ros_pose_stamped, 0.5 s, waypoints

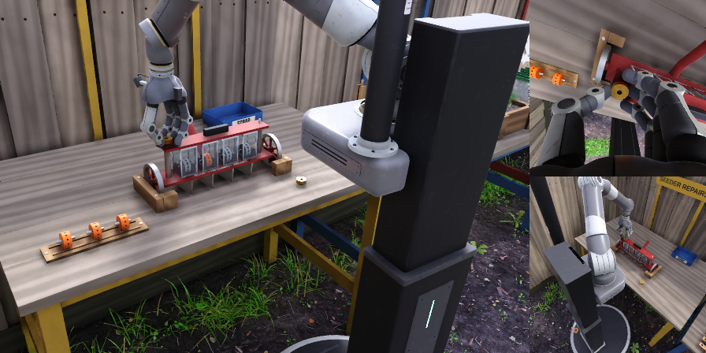R 524 340 182, 0 0 -100, 36 -93 0, 25, tips 0 -22 175, 30 16 177, 0 26 179, -30 16 176. Base. Camera -633 756 719, 74 -48 -47, -52 -85 4
pose: {position: {x: 0.5237, y: 0.3402, z: 0.1824}, orientation: {x: -0.983, y: -0.185, z: 0.001, w: 0.001}}
gripper: {position: 0.0247}
thumb: {thumb_x: 0.0000, thumb_y: -0.0220, thumb_z: 0.1752}
index: {index_x: 0.0303, index_y: 0.0160, index_z: 0.1767}
middle: {middle_x: 0.0000, middle_y: 0.0260, middle_z: 0.1785}
ring: {ring_x: -0.0303, ring_y: 0.0162, ring_z: 0.1762}
base: {forward: 0.0000, left: 0.0000, turn_left: 0.000}

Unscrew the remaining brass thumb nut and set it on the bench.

pose: {position: {x: 0.5236, y: 0.3388, z: 0.1824}, orientation: {x: -0.743, y: -0.669, z: -0.002, w: 0.001}}
gripper: {position: 0.0100}
thumb: {thumb_x: 0.0000, thumb_y: -0.0176, thumb_z: 0.1743}
index: {index_x: 0.0303, index_y: 0.0175, index_z: 0.1772}
middle: {middle_x: 0.0000, middle_y: 0.0174, middle_z: 0.1767}
ring: {ring_x: -0.0303, ring_y: 0.0175, ring_z: 0.1769}
